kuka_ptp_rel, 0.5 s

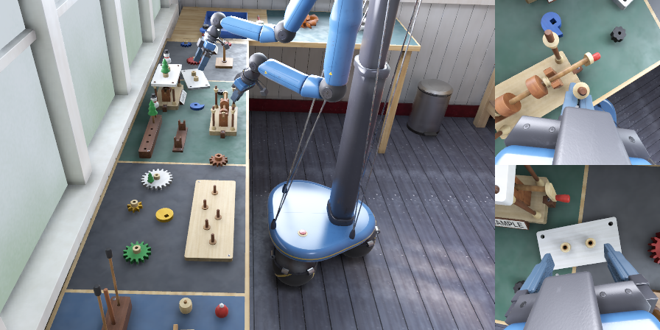R joints 20 17 80 16 -76 -38, 605 -348 905, 42 12 -90, 29 -96 0, 94. L joints -34 -8 106 3 -68 -6, 422 -30 895, 39 -33 -86, -64 -77 0, 8. Torso joints 776. Base. Camera 398 1642 1774, -2 -80 -59, -100 0 3

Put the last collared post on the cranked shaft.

R: PTP_REL {A1 -0.01, A2 -0.20, A3 0.47, A4 -0.02, A5 -0.25, A6 0.08}
L: PTP_REL {A1 -0.02, A2 -0.28, A3 -0.93, A4 0.01, A5 1.29, A6 -0.06}
L: GRIP(17.7)
